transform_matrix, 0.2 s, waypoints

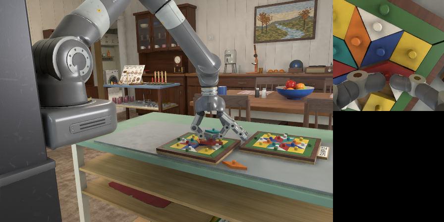R 566 -133 50, 1 -4 -100, 47 -88 4, 4, tips 0 -16 158, 30 126 155, 0 12 160, -30 123 158. Base. Camera -268 -619 357, 75 64 -19, 64 -77 -4
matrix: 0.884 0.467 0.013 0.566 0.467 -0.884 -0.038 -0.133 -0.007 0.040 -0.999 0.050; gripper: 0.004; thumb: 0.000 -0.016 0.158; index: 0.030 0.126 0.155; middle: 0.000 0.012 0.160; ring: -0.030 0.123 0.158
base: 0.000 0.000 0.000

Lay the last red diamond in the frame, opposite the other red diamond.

matrix: 0.885 0.466 0.013 0.566 0.466 -0.884 -0.039 -0.134 -0.006 0.041 -0.999 0.044; gripper: 0.000; thumb: 0.000 -0.011 0.155; index: 0.030 0.127 0.155; middle: 0.000 0.004 0.156
